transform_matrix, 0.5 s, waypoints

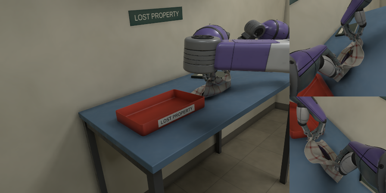R 536 -73 109, -1 8 -100, 89 45 3, 0, tips 16 43 121, 21 58 124, 4 57 124, -12 55 122. L 522 74 106, 0 -6 -100, -88 48 -3, 0, tips 15 -44 122, 21 -57 125, 4 -55 124, -13 -52 122. Base. Camera -60 854 381, 78 -52 -33, -59 -80 -12
right matrix: -0.454 0.891 -0.007 0.536 0.888 0.454 0.076 -0.073 0.070 0.029 -0.997 0.109; gripper: 0.000; thumb: 0.016 0.043 0.121; index: 0.021 0.058 0.124; middle: 0.004 0.057 0.124; ring: -0.012 0.055 0.122
left matrix: -0.484 -0.875 0.001 0.522 -0.873 0.483 -0.062 0.074 0.054 -0.031 -0.998 0.106; gripper: 0.000; thumb: 0.015 -0.044 0.122; index: 0.021 -0.057 0.125; middle: 0.004 -0.055 0.124; ring: -0.013 -0.052 0.122
base: 0.000 0.000 0.000

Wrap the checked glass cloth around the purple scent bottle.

right matrix: -0.100 0.995 -0.007 0.618 0.982 0.099 0.160 -0.072 0.159 0.009 -0.987 0.112; thumb: 0.017 0.051 0.118; index: 0.020 0.051 0.122; middle: 0.004 0.055 0.123; ring: -0.012 0.056 0.122
left matrix: -0.168 -0.986 0.005 0.599 -0.976 0.166 -0.138 0.074 0.136 -0.028 -0.990 0.122; thumb: 0.017 -0.054 0.118; index: 0.020 -0.048 0.122; middle: 0.005 -0.053 0.123; ring: -0.013 -0.053 0.122
